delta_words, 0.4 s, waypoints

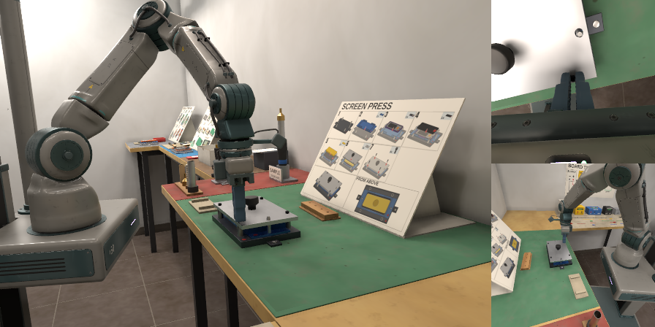R -24 224 769, 0 100 1, 18 1 -98, 6. Base. Camera 283, -1 16 99, 100 6 0

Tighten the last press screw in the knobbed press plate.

R right 0 open 34 B500500500
